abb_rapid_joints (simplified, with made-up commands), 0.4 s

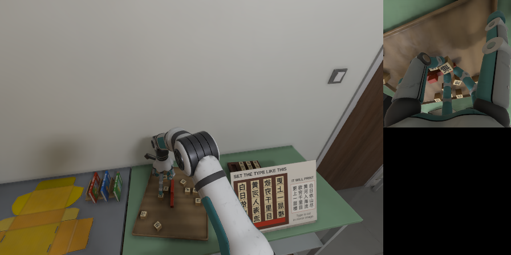R joints -16 56 72 0 52 104, 694 184 75, 0 0 -100, 4 -100 0, 27, tips 0 -21 147, 102 -33 138, 13 18 146, -12 18 146, -102 -33 138. Torso joints 693. Base. Camera 30 171 876, 80 -16 -58, -20 -98 0
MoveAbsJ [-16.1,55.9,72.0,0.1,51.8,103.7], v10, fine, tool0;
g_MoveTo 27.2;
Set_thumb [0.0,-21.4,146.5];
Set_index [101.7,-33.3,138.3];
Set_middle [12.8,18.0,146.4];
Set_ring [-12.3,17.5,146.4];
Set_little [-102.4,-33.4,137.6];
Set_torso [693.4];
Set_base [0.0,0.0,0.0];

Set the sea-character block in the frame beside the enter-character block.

MoveAbsJ [-14.8,54.1,73.9,0.2,51.7,102.5], v50, fine, tool0;
g_MoveTo 12.4;
Set_thumb [0.0,-19.1,145.5];
Set_index [101.0,-33.3,138.0];
Set_middle [11.6,15.2,145.3];
Set_ring [-12.2,15.5,146.3];
Set_little [-102.3,-33.5,137.7];
Set_base [0.1,0.0,0.0];
